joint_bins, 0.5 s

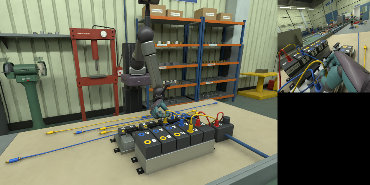R joints 12 62 15 114 29 -70 45, 605 -59 893, 81 15 -57, 28 -95 16, 0, tips 20 36 105, 19 56 106, 7 44 66, -10 41 59, -21 40 54. Torso joints 744. Base. Camera 1193 -436 1212, -90 35 -25, 37 93 -3

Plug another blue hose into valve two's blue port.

131 109 130 144 131 132 127 27 128 126 128 127 130 129 128 128 133 128 128 130 128 128 129 129 128 128 128
